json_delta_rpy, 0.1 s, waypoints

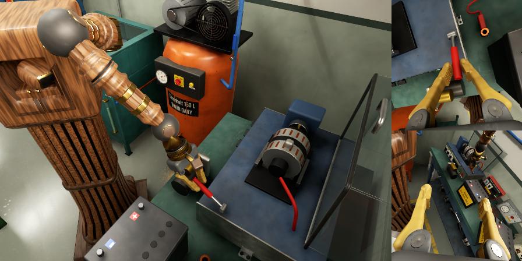R 367 -97 1263, -3 92 -39, 96 14 26, 100. L 479 461 1086, 28 36 -89, 67 -74 -9, 16. Camera 883 366 1712, -70 15 -70, 20 98 1

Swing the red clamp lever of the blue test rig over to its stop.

{"right": {"position": {"x": 1.0, "y": 0.5, "z": -0.3}, "rotation": {"roll": 0.0, "pitch": 0.0, "yaw": -0.1}}, "left": {"position": {"x": -7.0, "y": -8.9, "z": -23.3}, "rotation": {"roll": -3.2, "pitch": -3.3, "yaw": 3.4}, "grip": 0.00}}
